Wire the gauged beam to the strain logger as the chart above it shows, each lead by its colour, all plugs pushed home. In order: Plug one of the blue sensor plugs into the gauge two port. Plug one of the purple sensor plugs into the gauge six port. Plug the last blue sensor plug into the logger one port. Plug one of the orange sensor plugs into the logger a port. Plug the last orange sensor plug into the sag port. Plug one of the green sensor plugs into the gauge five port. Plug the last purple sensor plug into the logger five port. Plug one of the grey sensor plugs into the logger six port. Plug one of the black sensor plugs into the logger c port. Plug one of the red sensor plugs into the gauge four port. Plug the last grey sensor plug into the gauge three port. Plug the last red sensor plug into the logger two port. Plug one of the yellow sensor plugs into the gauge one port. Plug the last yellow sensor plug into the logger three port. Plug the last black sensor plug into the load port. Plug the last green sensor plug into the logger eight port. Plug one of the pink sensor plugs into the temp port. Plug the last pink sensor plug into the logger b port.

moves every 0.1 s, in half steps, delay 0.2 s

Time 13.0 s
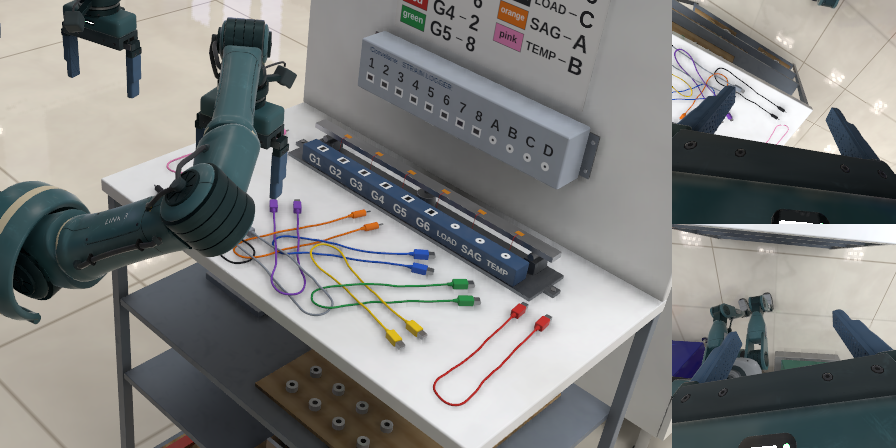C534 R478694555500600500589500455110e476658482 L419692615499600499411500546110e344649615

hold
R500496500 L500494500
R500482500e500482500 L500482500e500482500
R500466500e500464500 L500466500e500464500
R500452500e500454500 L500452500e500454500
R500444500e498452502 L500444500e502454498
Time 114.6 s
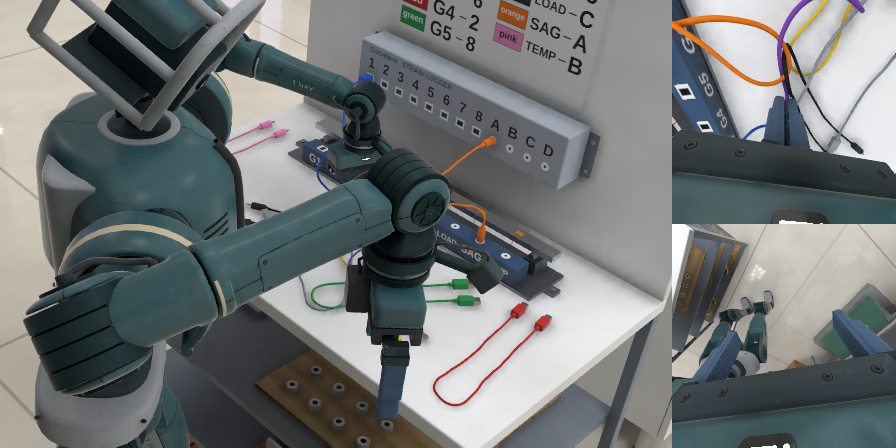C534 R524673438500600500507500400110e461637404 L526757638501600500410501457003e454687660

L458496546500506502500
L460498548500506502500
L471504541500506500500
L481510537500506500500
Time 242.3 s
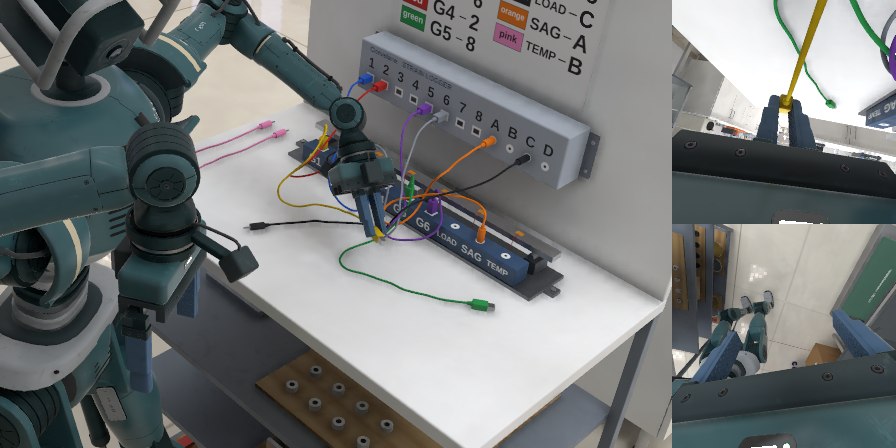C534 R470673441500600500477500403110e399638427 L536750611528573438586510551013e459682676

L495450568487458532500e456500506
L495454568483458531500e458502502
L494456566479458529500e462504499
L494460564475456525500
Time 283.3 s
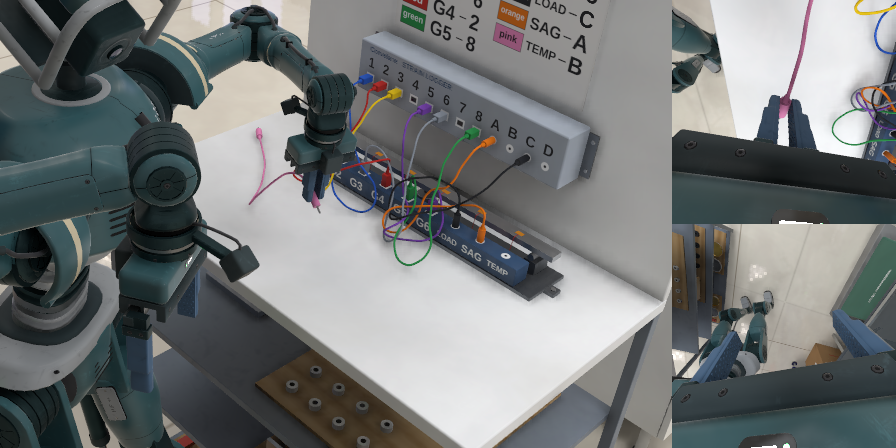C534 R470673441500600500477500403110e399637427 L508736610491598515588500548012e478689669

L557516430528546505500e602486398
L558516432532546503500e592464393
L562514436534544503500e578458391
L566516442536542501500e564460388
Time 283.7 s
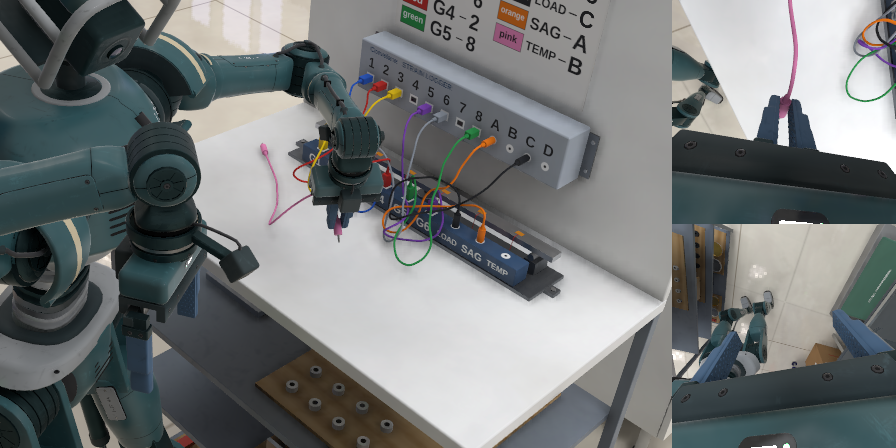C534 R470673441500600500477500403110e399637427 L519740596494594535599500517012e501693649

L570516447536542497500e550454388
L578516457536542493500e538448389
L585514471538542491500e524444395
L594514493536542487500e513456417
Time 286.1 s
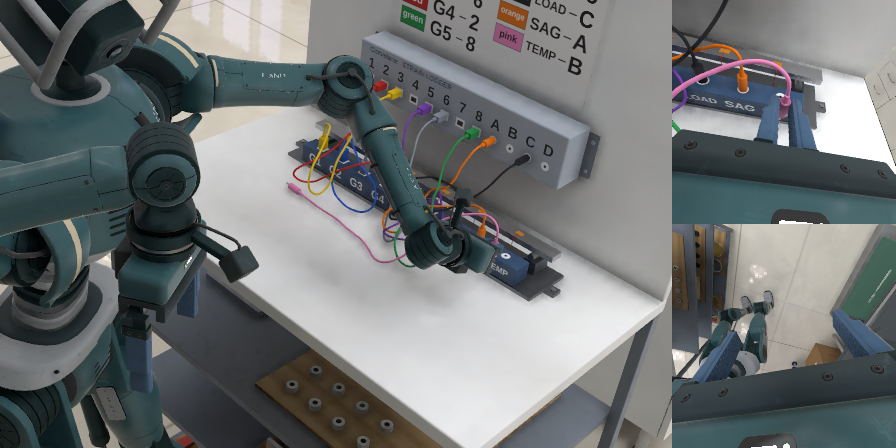C534 R470673441500600500477500403110e399638427 L590752610564541565571501430012e516686623

L523504525500502502500
L515504515
L506508506
L502512500
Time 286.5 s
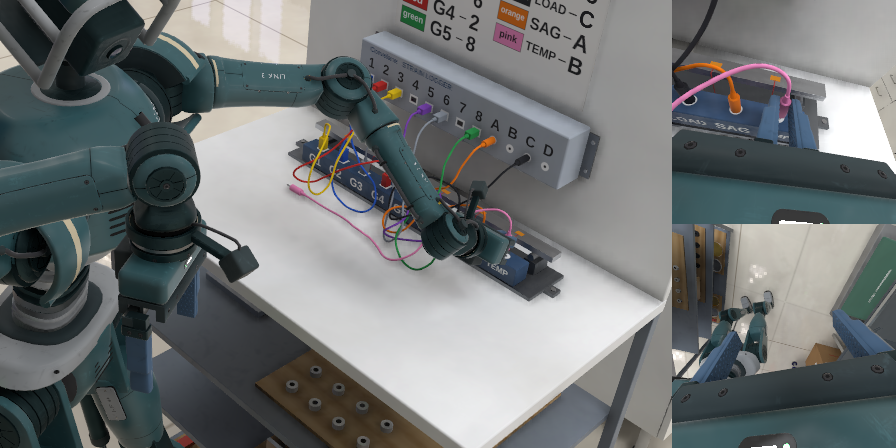C534 R470673441500600500477500403110e399638427 L597753617563542565571501430012e516687624

L500512498
L500510500
L500512502
L500514502
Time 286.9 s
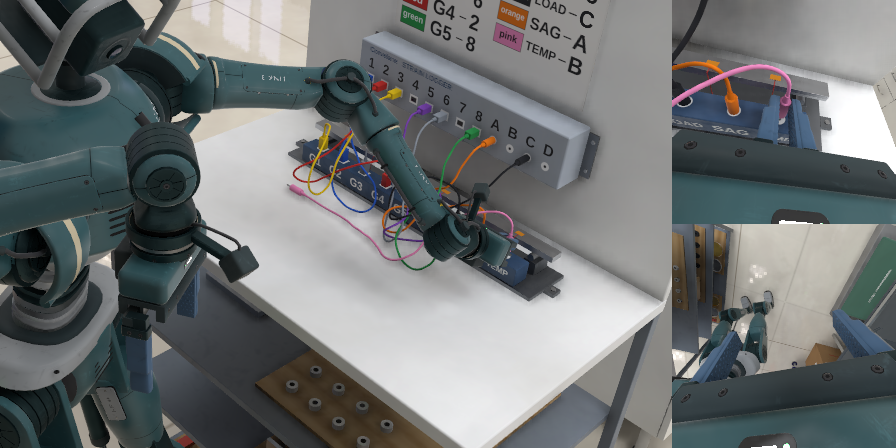C534 R470673441500600500477500403110e399638427 L597755617564543564571501429012e516689623

hold
hold
hold
L500510502
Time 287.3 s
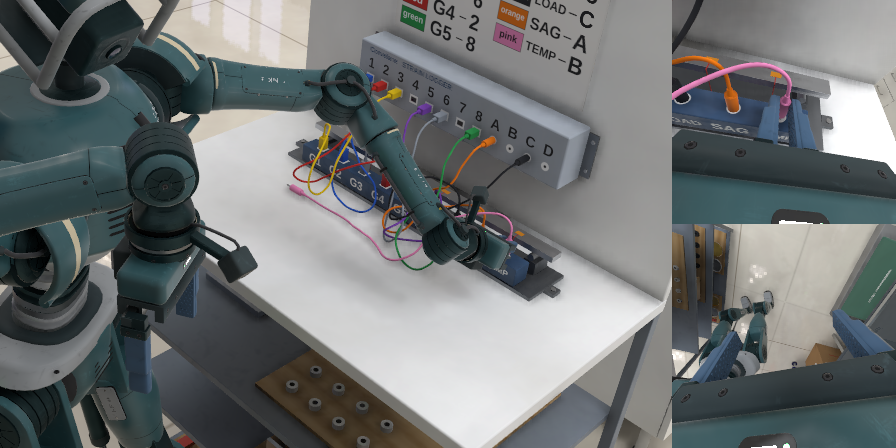C534 R469673441500600500477500403110e399638427 L597756617564542564571501429012e516690623

L500514502
L500518502
L500522502
L500526502
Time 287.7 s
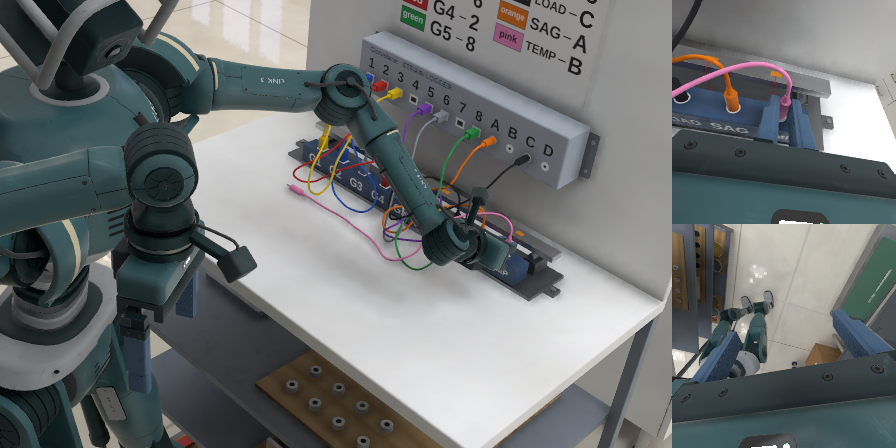C534 R469673441500600500477500403110e399638427 L597757617564542565571501429012e516690623

L500530502
L500534502
L498530502
hold
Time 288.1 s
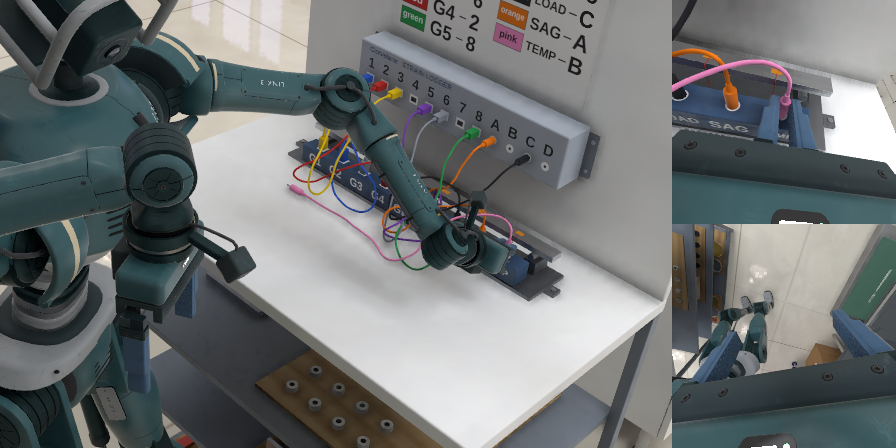C534 R469673441500600500477500403110e399638427 L597758617564540565571501430012e516692622

L500532502
hold
hold
L498518500494500506513
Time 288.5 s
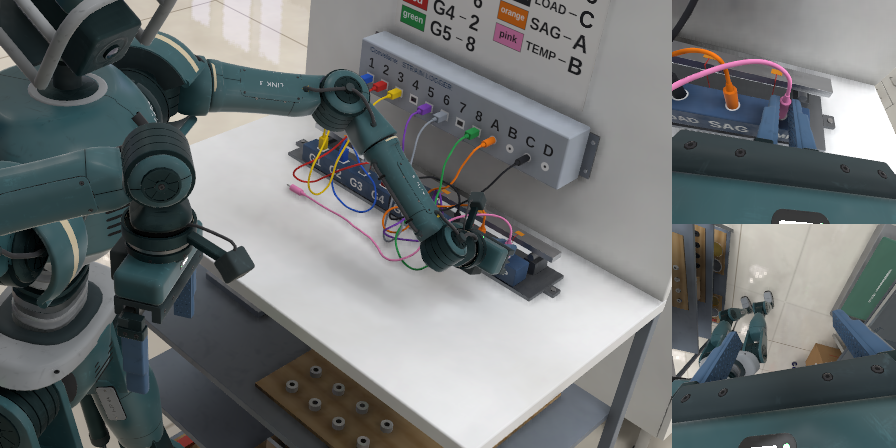C534 R469673441500600500477500403110e399638427 L597758617565539566571501430012e516692621

L498508500
L498506500
L500492500498500502500
hold
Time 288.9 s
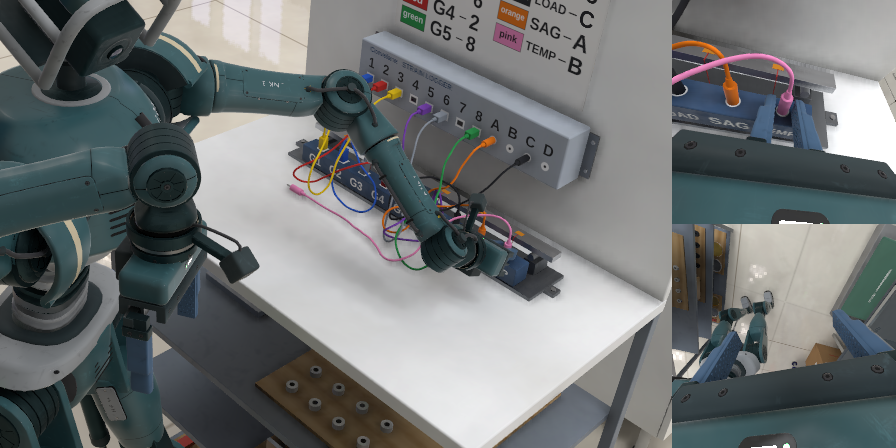C534 R470673442500600500477500403110e399638427 L597760617563542565571501430025e516692622

hold
hold
hold
hold
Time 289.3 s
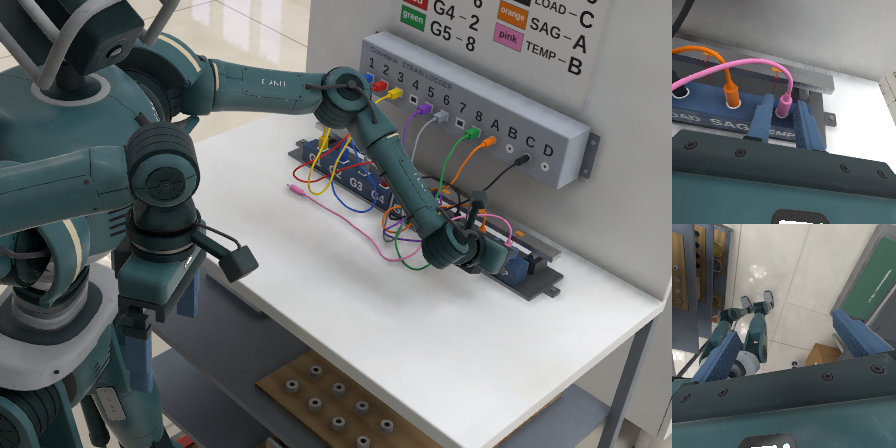C534 R470673441500600500477500403110e399638427 L597759617563543565571501430025e516691622

L487492486
L475482473e502476500
L460464459e502466504
L454452454498496500500
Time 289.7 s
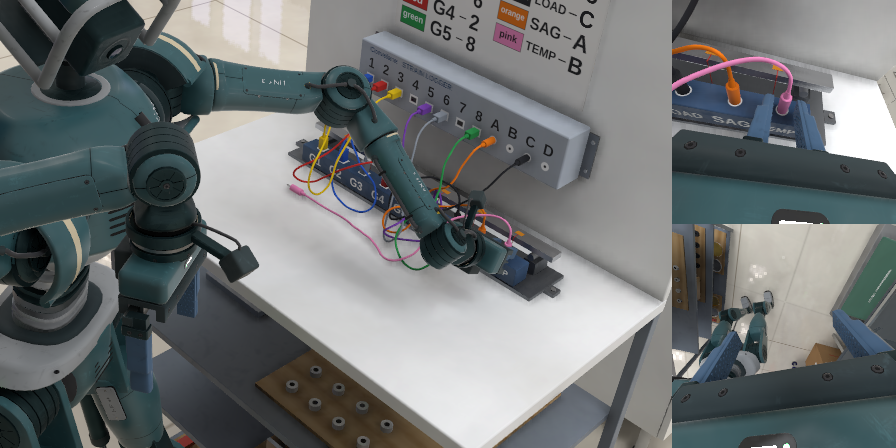C534 R470673441500600500477500403110e399638427 L595758615563543565571501430025e516691622

L453454462494480504500
L453464478488462510500
L442478504484452513500
L429486531482450511500
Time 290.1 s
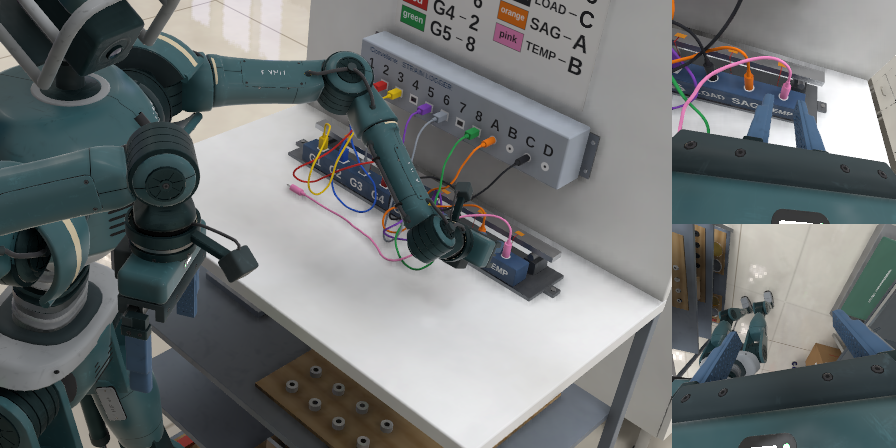C534 R470673441500600500477500403110e399638427 L586749607557546569577501436025e516685622

L420494551482452509500
L416496561482452507500
L414500565484454505500e474492563
L414502567484458505500
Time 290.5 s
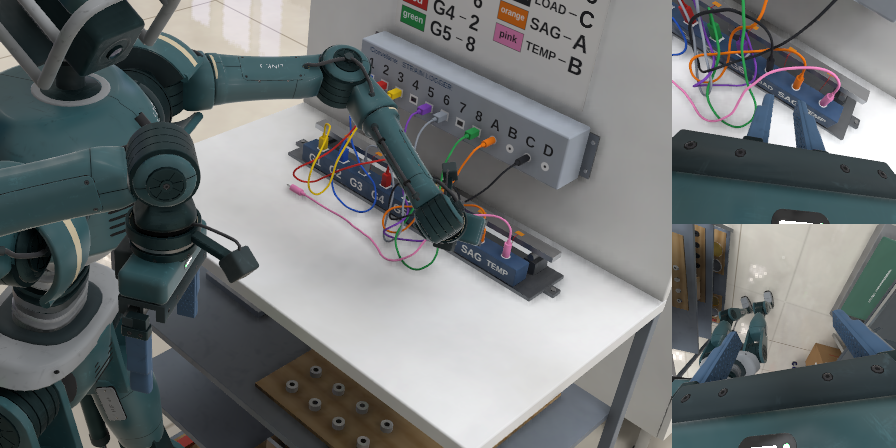C534 R470673441500600500477500403110e399638427 L571746614527558577594501466025e515683626

L414502569484460503500
L415504571484460503500
L415504571484460501500
L415506571486462499500
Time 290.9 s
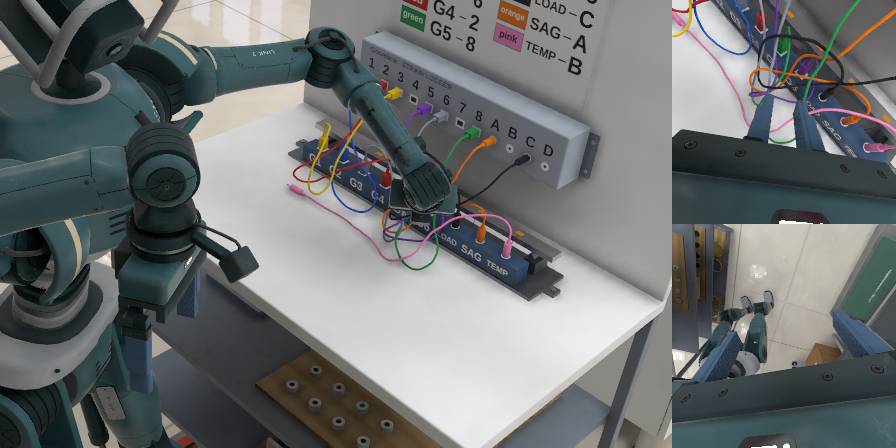C534 R470673441500600500477500403110e399637427 L553746628503567574600500496025e508682641

L417508571486464499500
L418508569486464499500
L418508569488464496500
L418510569488464494525
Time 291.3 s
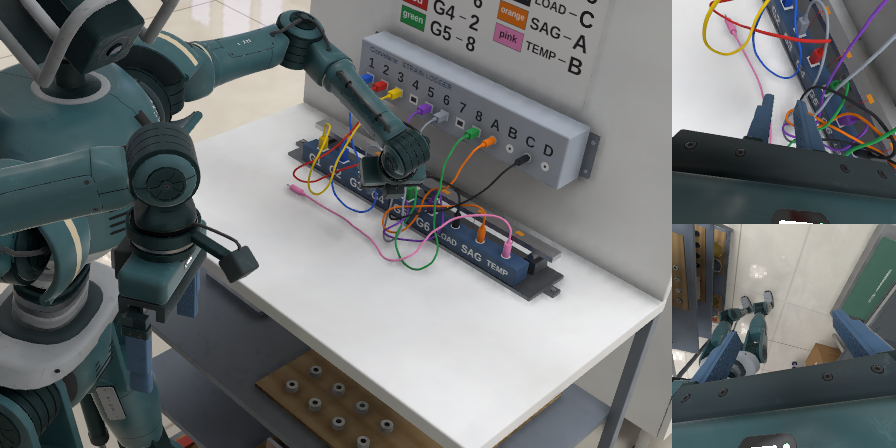C534 R470673441500600500477500403110e399637427 L535747643485575564597500523025e495683657

L421512571488464494500
L421512571488466494500
L422514569488466494500
L424518567490464492500e401500530
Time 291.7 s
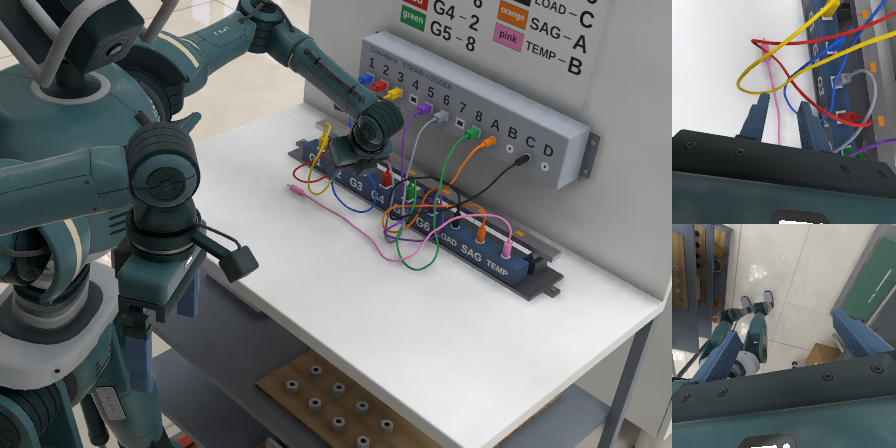C534 R470673441500600500477500403110e399637427 L518749658472581551588500547039e476682670

L430522563490466492500e407502519
L438524554490470492500e418502513
L456526542494478494500e444500506
L471526527498486496500e466500503
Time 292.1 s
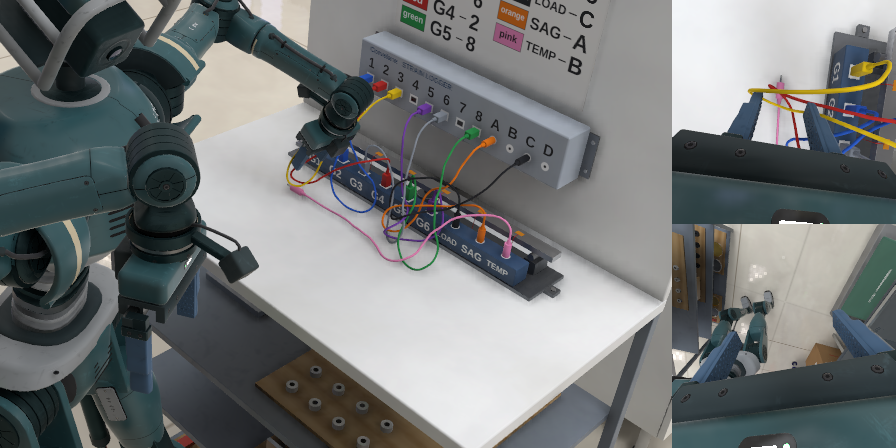C534 R470673441500600500477500403110e399638427 L502753671466587536574500568050e456682677

L486516513
L496506504
hold
hold
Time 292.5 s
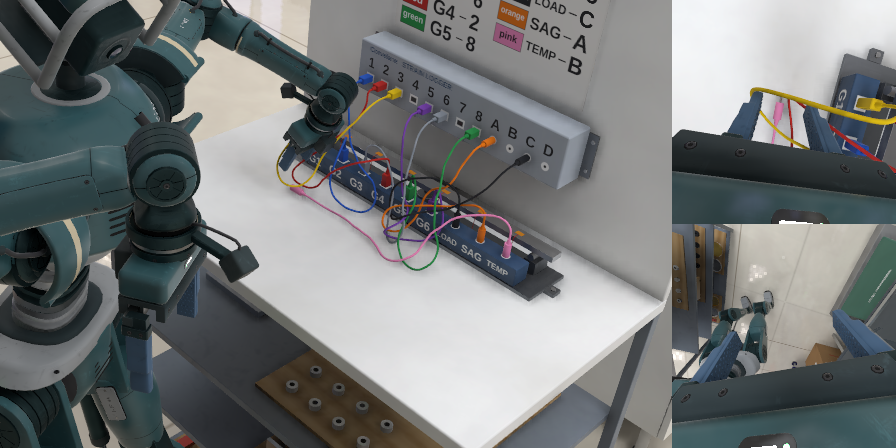C534 R470673441500600500477500403110e399637427 L497758676465588532567500574050e447682678

hold
L510474492
L517452481
L515450477
L507460478
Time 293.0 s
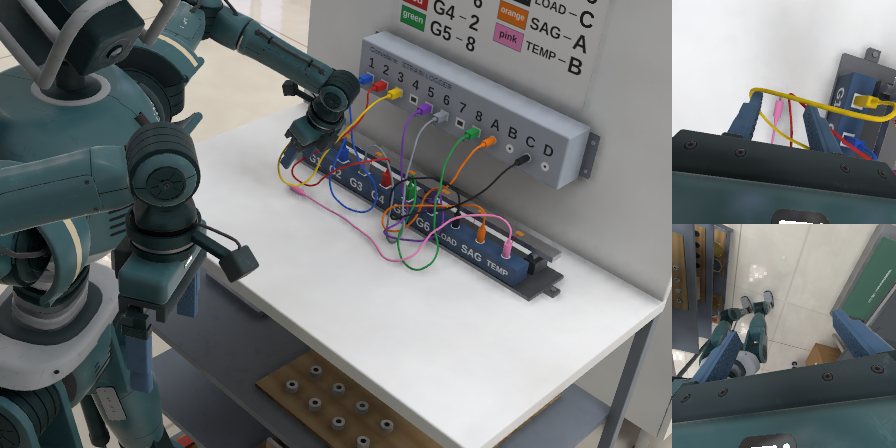C534 R470673441500600500477500403110e399638427 L498754675466588532567500574050e448682678

L503466478
L503470480
L501480486
hold
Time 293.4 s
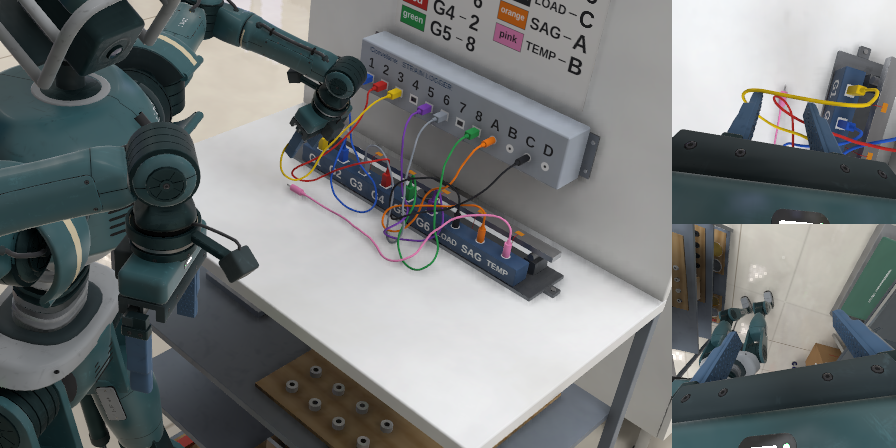C534 R470673441500600500477500403110e399638427 L500746671466588532568500574050e449682678

L500500500
hold
hold
hold
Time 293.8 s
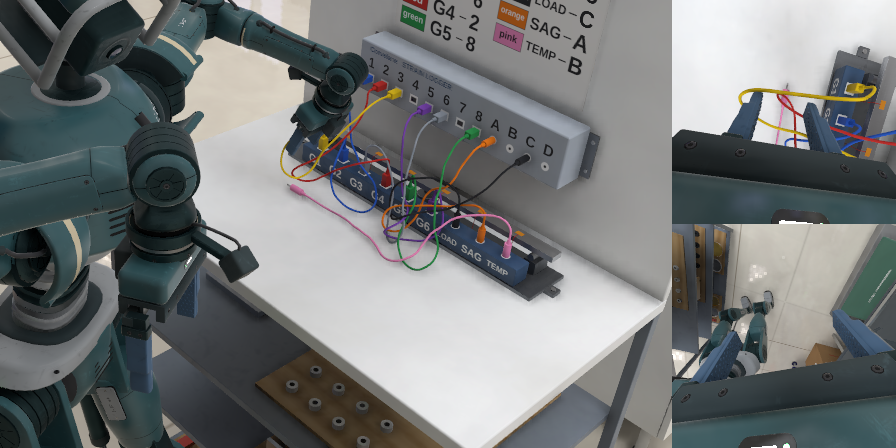C534 R470673441500600500477500403110e399638427 L500744669465588532567500574050e449682678

L498482506500500500474
L497466514
L487468525
L477482531
L473502535
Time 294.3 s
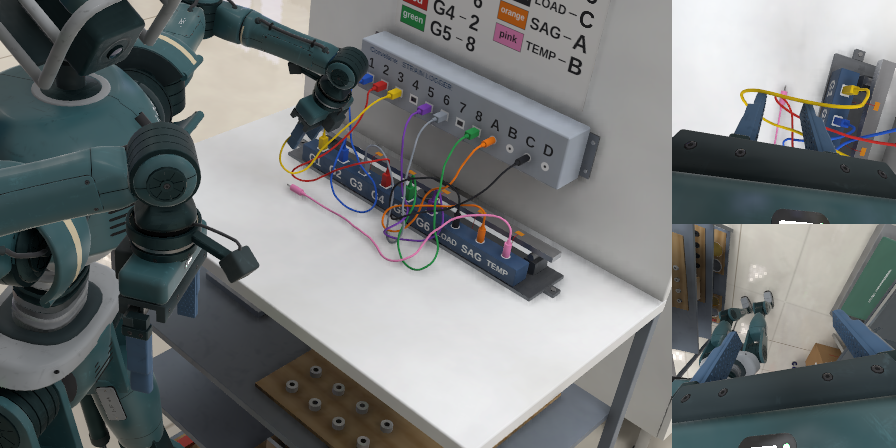C534 R470673441500600500477500403110e399638427 L500740671465588532567500574037e448682678

L475522535
L483544527
L491560514
L500568504
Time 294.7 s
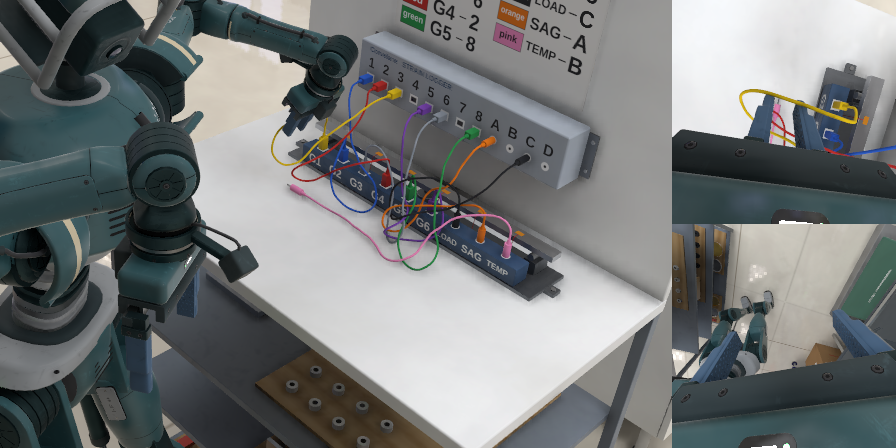C534 R470673441500600500477500403110e399638427 L495740678465588532567500574024e441682678

L506568496
L510562492
L512554488498500500500
L515542485
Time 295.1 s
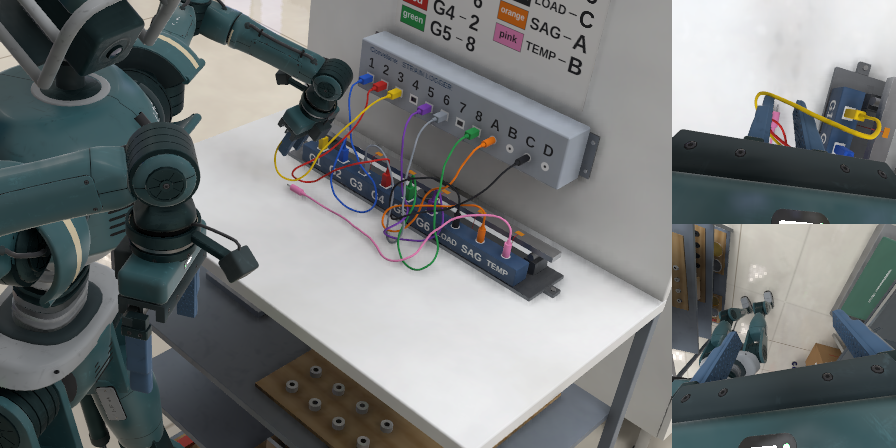C534 R470673441500600500477500403110e399638427 L494754679465588532567500574024e443681678

L514530487
L510516492
hold
hold
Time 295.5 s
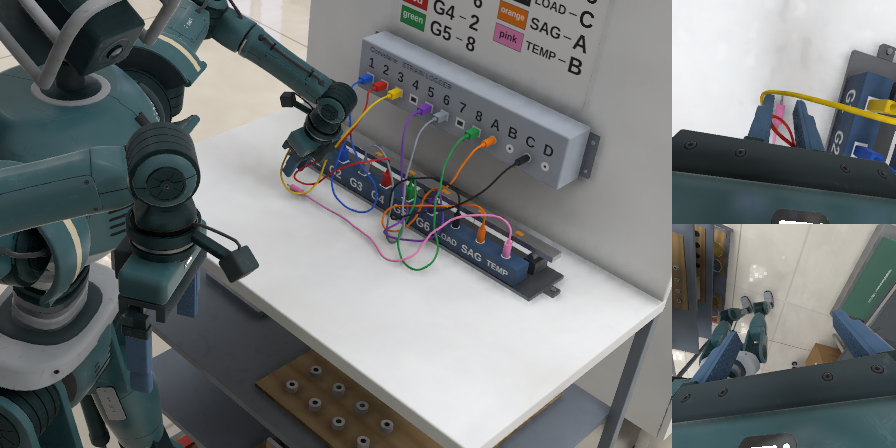C534 R470673441500600500477500403110e399638427 L497763677465588531567501574024e450681678

hold
L504480494
L509458486
L515438473
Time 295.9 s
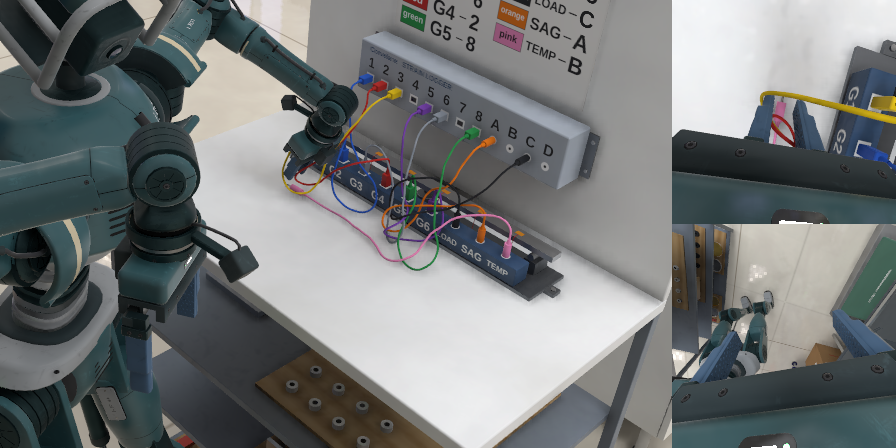C534 R470673441500600500477500403110e399638427 L497764676465588531567500574024e451681678

L519426465
L519416465
L515412467
L505424478
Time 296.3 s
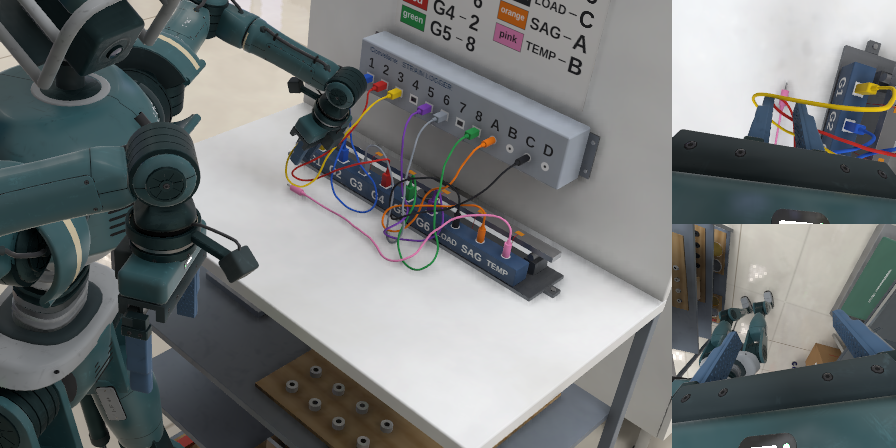C534 R470673441500600500477500403110e399638427 L501750670465588531567500574024e450681678

L500438488500498500500e498506498
L496446494e498502500
Re500498500 L494450498e496480500
L490454504502500500500e490462498
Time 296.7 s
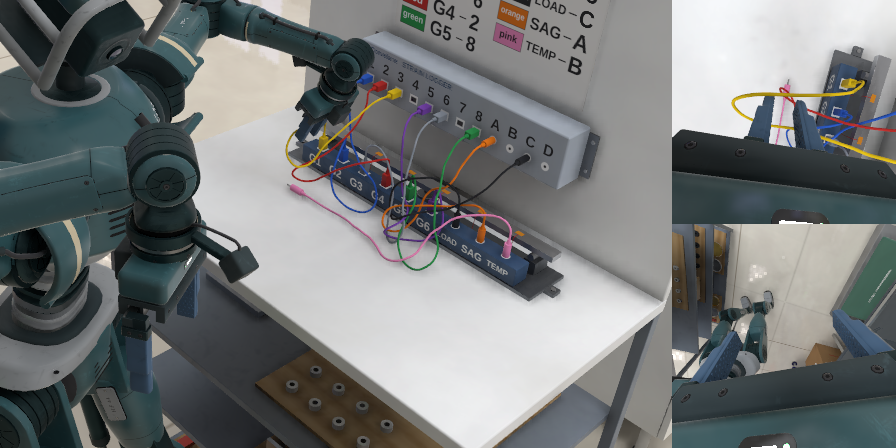C534 R470673441500600500477500403110e399638427 L502735666466589531567500574024e451681678

L490468504e492468498
Le498482498
hold
hold
